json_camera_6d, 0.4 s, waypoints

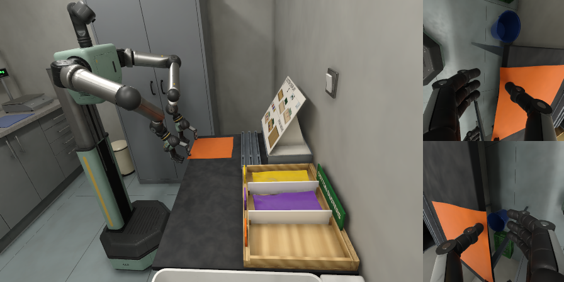R -150 87 1368, 64 71 29, -76 53 38, 42, tips 0 -27 144, 23 32 146, 0 32 146, -23 32 146. L -129 -9 1528, 48 80 36, 87 -38 -31, 45, tips 0 30 144, 23 -32 146, 0 -32 146, -23 -32 146. Base. Camera 682, -11 -88 -45
{"right": {"position": [-0.150, 0.087, 1.368], "rotation": [-0.114, 0.464, -0.879, -0.762, 0.526, 0.377], "gripper": 0.042, "thumb": [0.000, -0.027, 0.144], "index": [0.023, 0.032, 0.146], "middle": [0.000, 0.032, 0.146], "ring": [-0.023, 0.032, 0.146]}, "left": {"position": [-0.129, -0.009, 1.528], "rotation": [0.114, -0.466, 0.877, 0.871, -0.378, -0.314], "gripper": 0.045, "thumb": [0.000, 0.030, 0.144], "index": [0.023, -0.032, 0.146], "middle": [0.000, -0.032, 0.146], "ring": [-0.023, -0.032, 0.146]}, "base": [0.000, 0.000, 0.000]}

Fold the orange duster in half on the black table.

{"right": {"position": [-0.131, 0.083, 1.364], "rotation": [-0.115, 0.464, -0.878, -0.574, 0.691, 0.440], "gripper": 0.048, "thumb": [0.000, -0.033, 0.145], "index": [0.023, 0.032, 0.146], "middle": [0.000, 0.032, 0.146], "ring": [-0.023, 0.032, 0.146]}, "left": {"position": [-0.112, -0.005, 1.529], "rotation": [0.109, -0.469, 0.876, 0.572, -0.691, -0.441], "gripper": 0.047, "thumb": [0.000, 0.033, 0.144], "index": [0.023, -0.032, 0.146], "middle": [0.000, -0.032, 0.146], "ring": [-0.023, -0.032, 0.146]}, "base": [0.000, 0.000, 0.000]}
